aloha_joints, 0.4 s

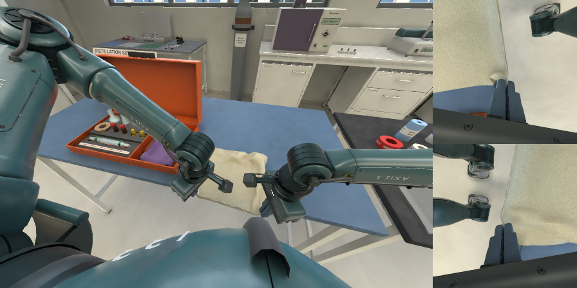R joints 91 36 -103 129 -95 72 161, 301 -70 40, -6 14 -99, 93 37 0, 2. L joints 114 29 -126 133 -94 69 166, 309 144 42, 8 17 -98, -91 41 0, 2. Torso joints 378. Base. Head 14 44. Camera 109 20 459, 70 17 -69, 24 -97 0
[1.982, 0.501, -2.206, 2.330, -1.641, 1.201, 2.891, 0.02, 1.580, 0.630, -1.797, 2.256, -1.658, 1.248, 2.815, 0.02, 0.378, 0.000, 0.000, 0.000, 0.245, 0.768]

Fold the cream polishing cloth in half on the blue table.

[1.947, 0.504, -2.197, 2.332, -1.671, 1.217, 2.907, 0.00, 1.583, 0.625, -1.829, 2.262, -1.679, 1.227, 2.826, 0.00, 0.376, 0.000, 0.000, 0.000, 0.244, 0.768]
